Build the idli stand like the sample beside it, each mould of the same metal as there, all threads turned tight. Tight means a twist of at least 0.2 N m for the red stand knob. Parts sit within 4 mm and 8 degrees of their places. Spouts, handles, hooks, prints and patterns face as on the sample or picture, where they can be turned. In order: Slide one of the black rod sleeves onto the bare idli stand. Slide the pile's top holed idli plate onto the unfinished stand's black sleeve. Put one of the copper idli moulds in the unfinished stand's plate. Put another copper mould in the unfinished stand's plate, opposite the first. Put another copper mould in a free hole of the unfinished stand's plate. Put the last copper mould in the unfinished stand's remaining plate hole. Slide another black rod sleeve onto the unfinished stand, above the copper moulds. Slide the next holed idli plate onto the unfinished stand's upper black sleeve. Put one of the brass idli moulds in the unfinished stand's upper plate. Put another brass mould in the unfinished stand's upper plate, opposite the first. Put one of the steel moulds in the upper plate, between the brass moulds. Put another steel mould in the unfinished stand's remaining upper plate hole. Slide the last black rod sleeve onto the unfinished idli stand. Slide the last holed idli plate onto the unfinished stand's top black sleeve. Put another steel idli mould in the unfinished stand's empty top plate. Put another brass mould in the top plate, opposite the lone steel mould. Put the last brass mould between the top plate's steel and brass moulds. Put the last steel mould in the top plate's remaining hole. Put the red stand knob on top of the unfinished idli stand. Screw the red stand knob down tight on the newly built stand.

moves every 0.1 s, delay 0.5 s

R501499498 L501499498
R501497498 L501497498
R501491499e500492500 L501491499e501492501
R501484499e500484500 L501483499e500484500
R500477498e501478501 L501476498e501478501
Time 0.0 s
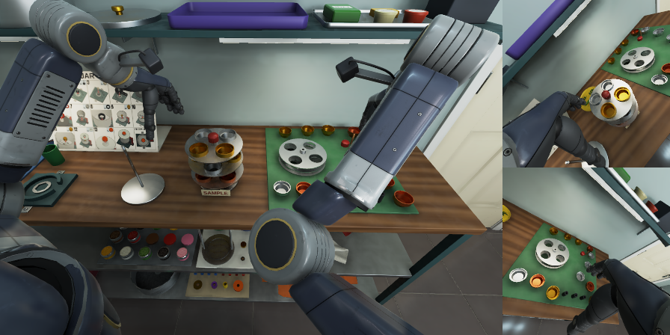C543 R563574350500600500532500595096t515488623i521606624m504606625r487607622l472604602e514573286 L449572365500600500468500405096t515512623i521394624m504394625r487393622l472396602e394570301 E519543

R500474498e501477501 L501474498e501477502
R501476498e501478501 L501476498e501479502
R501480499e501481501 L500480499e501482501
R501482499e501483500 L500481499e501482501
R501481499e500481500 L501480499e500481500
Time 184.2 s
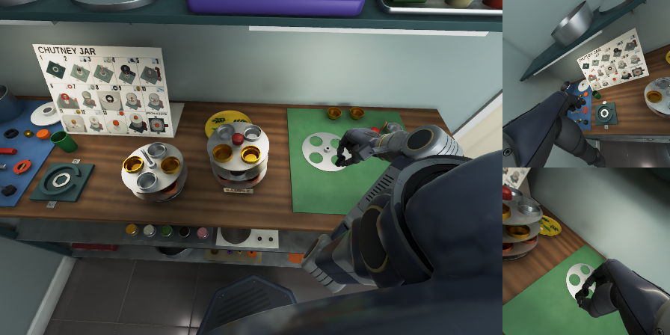C557 R561628341485599505478492597004t515533624i516560625m507545565r490542558l478542552e543633272 L372567301500600500538500408096t515512623i521394624m504394625r487393622l472396602e372565218 E478557

R457480501504483503500
R456482496504483503500
R455484491503483503500
R454487486502483503500
R453490482501484502500
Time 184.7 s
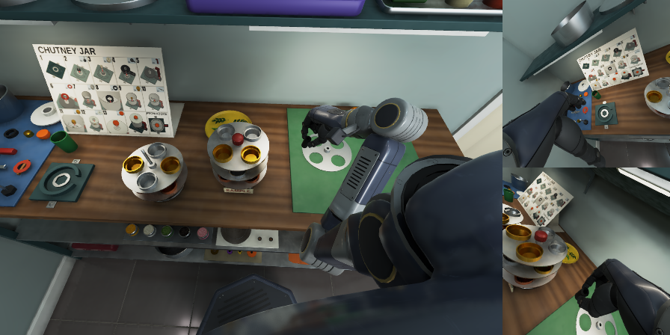C557 R536617348479597509453482586004t515533624i516560625m507545565r490542557l478542552e542632280 L372567301500600500538500408096t515512623i521394624m504394625r487393622l472396602e373565217 E478557

R452493480500487501500
R451496480500490500500
R451498482500493499500
R450500484499496499500
R449502487498499499500
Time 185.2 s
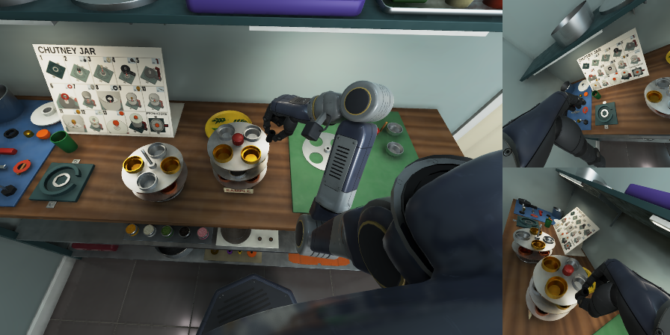C557 R511608344473596506429476566004t515533624i516560625m507545565r490542557l478542552e539630286 L372567301500600500538500408096t515512623i521394624m504394625r487393622l472396602e373565217 E478557

R449502491498501498500
R449500495499502497500
R448498500499503498500
R448496505498503498500e470486514
R449493508497503497500
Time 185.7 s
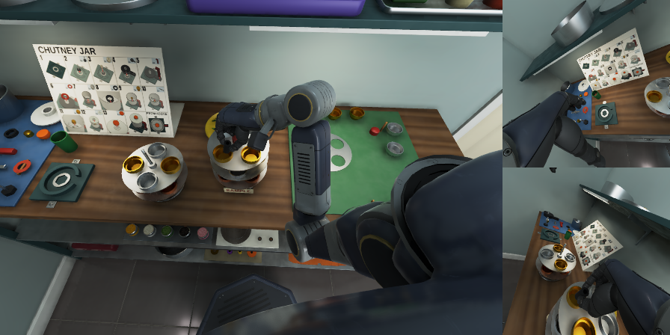C557 R483607335474597501420478556004t515533624i516560625m507545565r490542557l478542552e534629285 L372567301500600500538500408096t515512623i521394624m504394625r487393622l472396602e373565217 E478557

R450490509497503496500
R455488510496502495500
R461488509496501495500
R469490508496500495500
R476493506497500496500
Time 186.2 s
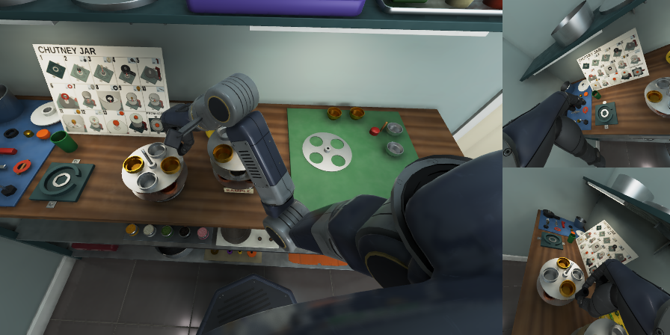C557 R454607334480598498421485560004t515533624i516560625m507545564r490542557l478542552e522624291 L372567301500600500538500408096t515512623i521394624m504394625r487393622l472396602e373565217 E478557

R485500504498500498500
R493507502499500499500
R499508501
R501505500
hold
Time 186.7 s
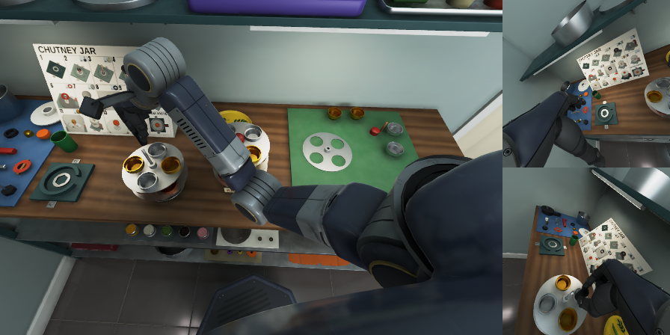C557 R432602338490599491421498562004t515533624i516560625m507545564r490542557l478542552e505610301 L372567301500600500538500408096t515512623i521394624m504394625r487393622l472396602e373565217 E478557

hold
hold
hold
hold
R503499499
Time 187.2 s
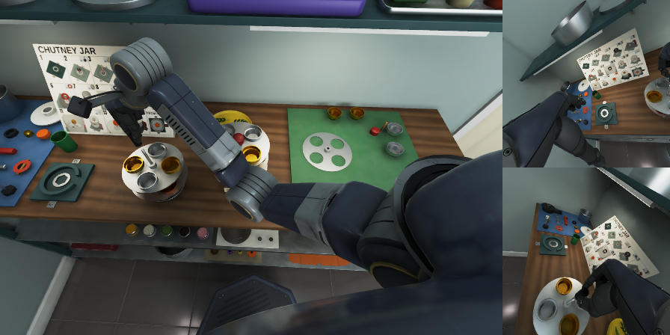C557 R428605339492599489421500562004t515533624i516560625m507545564r490542557l478542552e502607301 L372567301500600500538500408096t515512623i521394624m504394625r487393622l472396602e373565217 E478557

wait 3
R500507501
R500514501
R501515501
R501511500
R501508500
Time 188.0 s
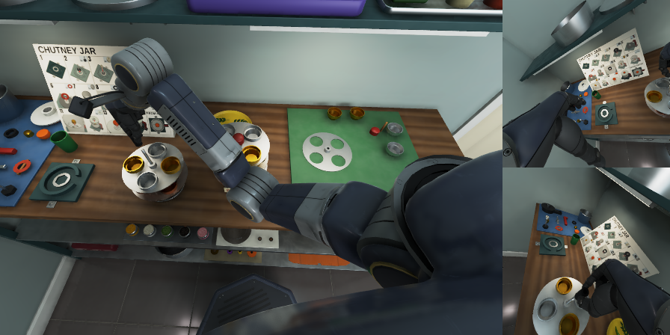C557 R429604339491599489421500562004t515533624i516560625m507545564r490542557l478542552e502608301 L372567301500600500538500408096t515512623i521394624m504394625r487393622l472396602e373565217 E478557

R501507499
hold
hold
hold
R502506499
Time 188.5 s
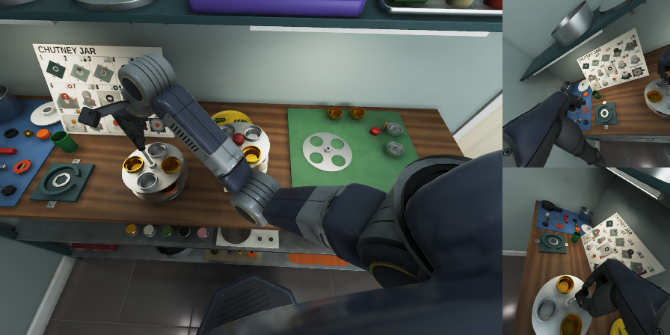C557 R428611340491599489421500562004t515533624i516560625m507545564r490542557l478542552e504610300 L372567301500600500538500408096t515512623i521394624m504394625r487393622l472396602e373565217 E478557

R502514499
R502520500
R501522500
R501522499
R501518499
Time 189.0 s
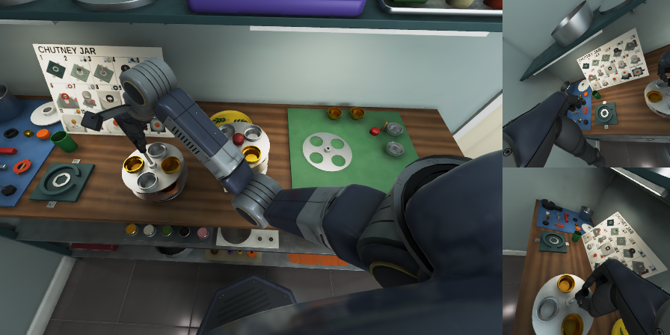C557 R428612340491599489421500562004t515533624i516560625m507545564r490542557l478542552e505611299 L372567301500600500538500408096t515512623i521394624m504394625r487393622l472396602e373565217 E478557

R501512500
R501507500t501506499i501495499
R502504499t500502500i500498500
R502503499t500499500i500501500
R501500500t500498500i500502500
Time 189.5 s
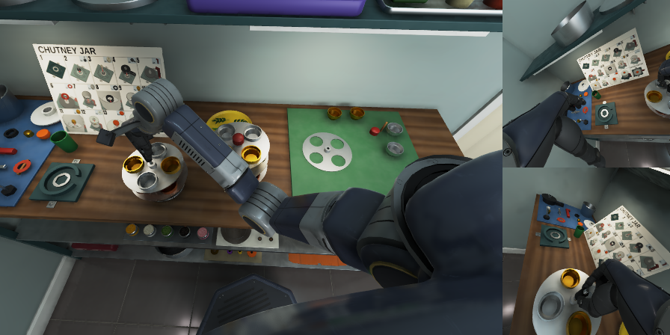C557 R428624340492599489421500562005t515533624i516560625m507545564r490542557l478542552e508615296 L372567301500600500538500408096t515512623i521394624m504394625r487393622l472396602e373565217 E478557

Rt500497500i500503500
Rt500496500i499504500
Rt500495500i499506500m500500502r500498503l500499502
Rm500497505r501497504l501498505
R503494499t500496500i500504500m500498505r500499506l500499504
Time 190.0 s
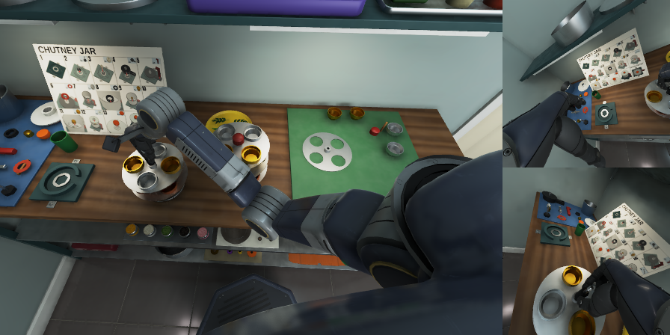C557 R428627340491599489421500562006t515531625i516561626m507545564r490542557l478542552e510617295 L372567301500600500538500408096t515512623i521394624m504394625r487393622l472396602e373565217 E478557

R505486500m500500503l500500503
R512480505499500500500m500500502r500501503l500500502
R524479510m500500502r500500502
R535482515499500499500m500500502r500500502
R544485518499501499500m500500502l500499501
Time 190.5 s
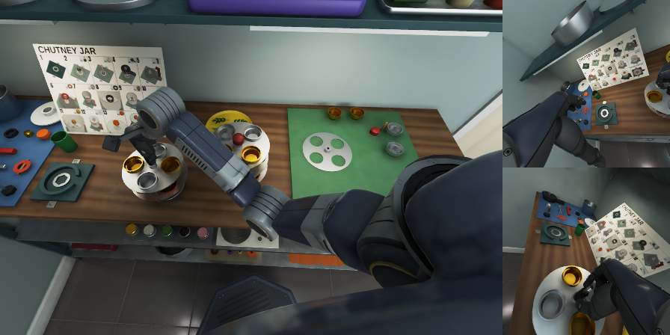C557 R428627340492599489421500562015t515526625i515568626m507543568r490540561l479540556e510617295 L372567301500600500538500408096t515512623i521394624m504394625r487393622l472396602e373565217 E478557

R549487521500501500500t500499500i500501500m499500502
R551489521501501501500m499500502
R552489520501501502500m500501502l501500501
R552489519502500503500
R552490518503500504500
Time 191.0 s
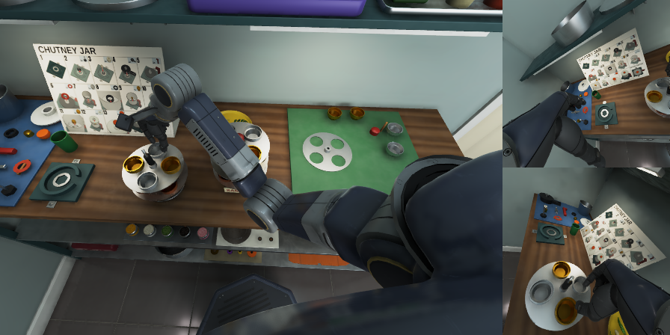C557 R440617345492599488422501562018t515524625i515570626m507543571r490540566l478540558e511616298 L372567301500600500538500408096t515512623i521394624m504394625r487393622l472396602e373565217 E478557

R553491516503501505500
R554493514503500505500
R555496511503500504500
R555500508503500504500
R555505505502500504500
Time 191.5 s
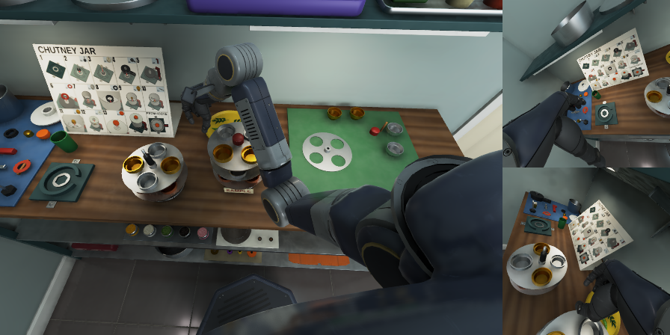C557 R467611356488599491423496563019t515523625i515571626m507543574r490540566l479539560e521618302 L372567301500600500538500408096t515512623i521394624m504394625r487393622l472396602e373565217 E478557

R555510503502500503500
R555514502502500502500
R553518502
R552520503
R551522504499501500500
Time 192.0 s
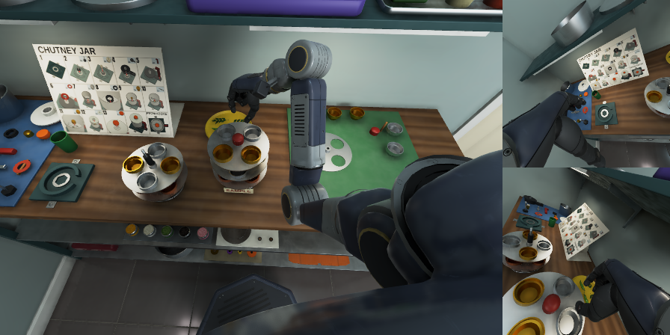C557 R496609363479598497424486563019t515523625i515571626m507543574r490540566l479539560e531621302 L372567301500600500538500408096t515512623i521394624m504394625r487393622l472396602e373565217 E478557

R549524504
R548526505498502498500
R547528506497503496500
R546529507496504496500
R545530508496504496500
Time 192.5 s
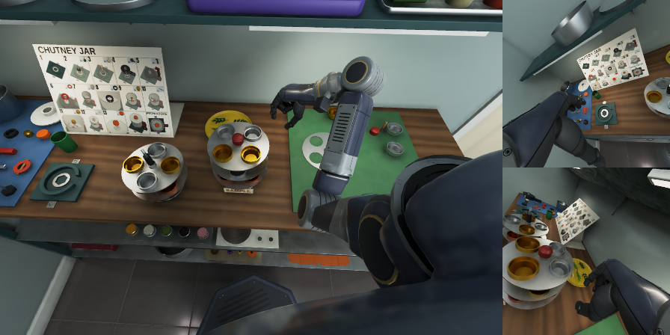C557 R524619365476597499424482563019t515523625i515571626m507543574r490540566l479539560e541625298 L372567301500600500538500408096t515512623i521394624m504394625r487393622l472396602e373565217 E478557

R542529508496504495500
R538528506496503495500
R531525505496503495500
R523523504497503496500
R516519503
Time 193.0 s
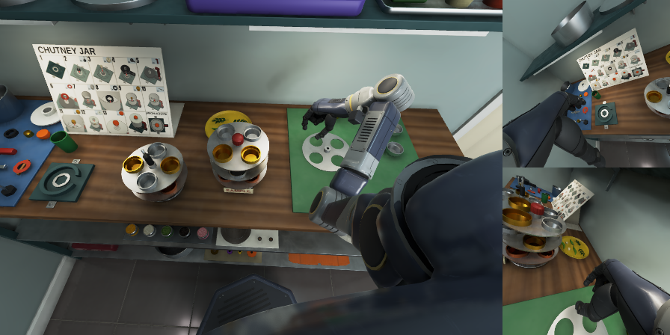C557 R550634369480598495427489568019t515523625i515571626m507543574r490540566l479539560e548624299 L372567301500600500538500408096t515512623i521394624m504394625r487393622l472396602e373565217 E478557

R508515501499501499500
R504511499
R501508499500500499500
R500504499
hold
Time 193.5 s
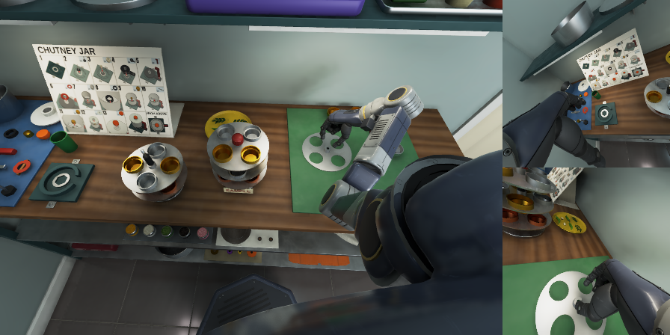C557 R567648372486598488431499572019t515523625i515571626m507543574r490540566l479539560e555622301 L372567301500600500538500408096t515512623i521394624m504394625r487393622l472396602e372565217 E478557

hold
hold
hold
hold
R499500499
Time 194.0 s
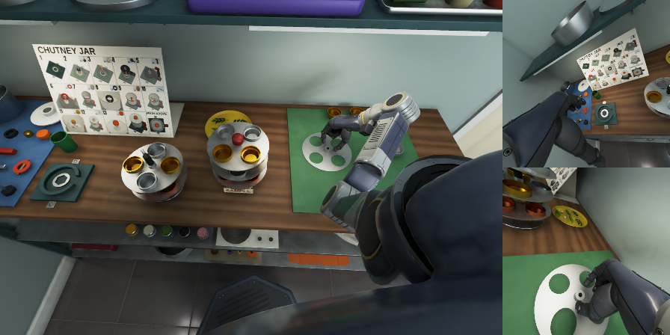C557 R568653372488598488431500572019t515523625i515571626m507543574r490540566l479539560e555622301 L372567301500600500538500408096t515512623i521394624m504394625r487393622l472396602e372565217 E478557

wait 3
R501506500
R501513500t500506500i500494500
R501513499i500493500
R501509499t500506500i500493500
Rt500505500i500493500
Rt500505500i501493500
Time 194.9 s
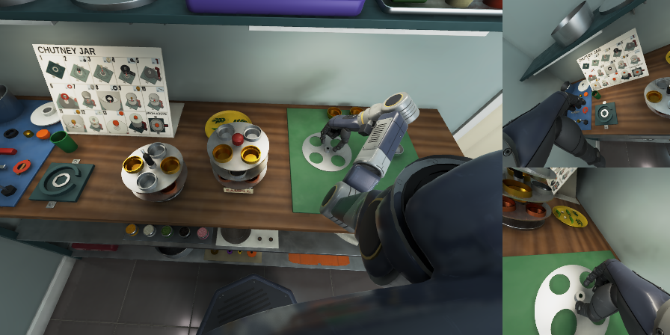C557 R568653372488598488431500572019t515523625i515571626m507543574r490540566l479539560e555622301 L372567301500600500538500408096t515512623i521394624m504394625r487393622l472396602e372565217 E478557

Rt500502499i501497499
Rt500508498i501491497m500500499r500500499l500500499
Rt501514495i502485494m500500497r500500497l500500497
Rt502519494i503482493
R500498499m500500497r500500497l501501497
